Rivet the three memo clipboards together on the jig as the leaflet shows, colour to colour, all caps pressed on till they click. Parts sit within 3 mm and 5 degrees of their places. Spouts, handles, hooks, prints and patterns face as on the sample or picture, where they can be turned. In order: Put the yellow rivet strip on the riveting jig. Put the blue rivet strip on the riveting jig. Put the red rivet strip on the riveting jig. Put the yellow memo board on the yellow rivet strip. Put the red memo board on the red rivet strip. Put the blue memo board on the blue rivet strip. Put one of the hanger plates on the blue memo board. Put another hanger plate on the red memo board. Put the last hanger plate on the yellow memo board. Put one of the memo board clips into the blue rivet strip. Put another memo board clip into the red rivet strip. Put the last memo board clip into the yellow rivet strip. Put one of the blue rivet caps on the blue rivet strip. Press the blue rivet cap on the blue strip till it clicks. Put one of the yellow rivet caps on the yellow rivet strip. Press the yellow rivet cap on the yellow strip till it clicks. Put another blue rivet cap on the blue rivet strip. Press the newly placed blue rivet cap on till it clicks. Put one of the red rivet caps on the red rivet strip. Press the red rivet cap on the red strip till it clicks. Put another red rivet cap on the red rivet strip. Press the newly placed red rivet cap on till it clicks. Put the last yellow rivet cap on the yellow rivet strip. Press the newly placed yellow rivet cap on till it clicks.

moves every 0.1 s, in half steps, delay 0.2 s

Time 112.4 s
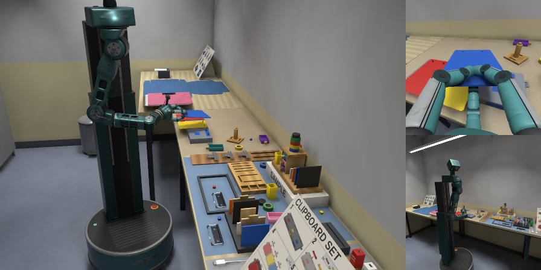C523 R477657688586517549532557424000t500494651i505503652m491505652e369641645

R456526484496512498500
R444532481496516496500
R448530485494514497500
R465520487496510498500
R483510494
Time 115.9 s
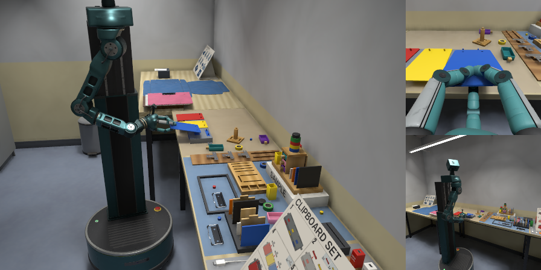C523 R464668671597517517506549413000t500494651i505503652m491505652e353634640

R544514517501504496500
R544514519
R541514516499502498500
R530510513499502498500
R519506508
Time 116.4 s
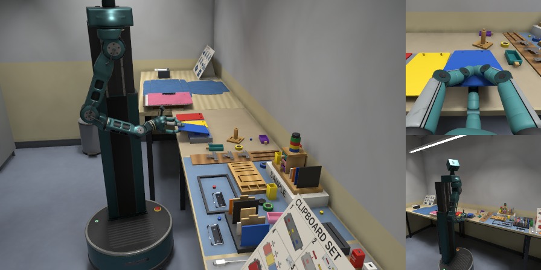C523 R476672675598515515506549413000t500494651i505503652m491505652e365640635

R509506504
R502508499
R498510501
R498508501
R500506500
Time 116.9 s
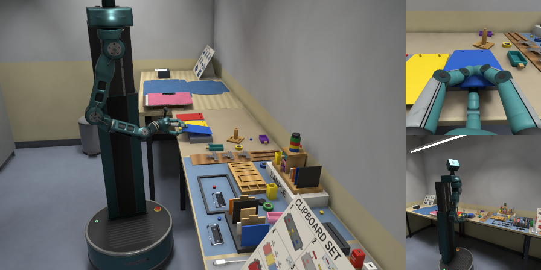C523 R478674676598514514505549413000t500494651i505503652m491505652e368641635

R498508499
R498510499
R500508500
R500504500
R500502500
